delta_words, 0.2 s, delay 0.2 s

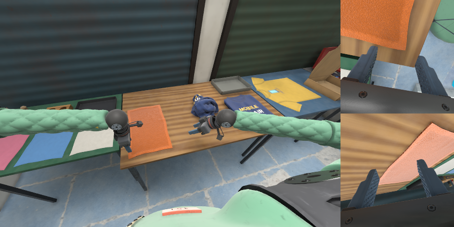R 137 583 432, -61 75 25, -54 -16 -83, 60. L -223 594 335, 0 100 0, 25 0 -97, 60. Base. Head -14 46. Camera 1507, 0 72 69, 100 0 0

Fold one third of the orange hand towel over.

R left 37 down 11 near 9 tipnear 2 ccw 5 tipright 2 L right 0 tipaway 0 B500500500
